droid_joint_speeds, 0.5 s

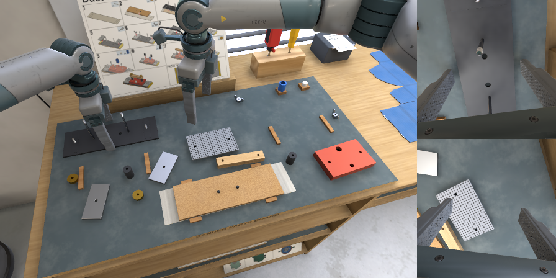R joints 88 11 -94 79 -91 85 13, 655 15 134, 0 0 -100, 83 -56 0, 110. L joints 82 37 -98 76 87 -76 -49, 706 287 41, 0 0 -100, 100 2 0, 110. Torso joints 764. Base. Camera 161 124 632, 59 -16 -79, -26 -96 0

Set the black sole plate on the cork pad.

[0.00, 0.00, 0.00, 0.00, 0.00, 0.00, 0.00, 0.14, 0.00, 0.01, 0.00, 0.01, -0.01, 0.01, 0.01, 0.36, 0.000, 0.000, 0.000, 0.000]
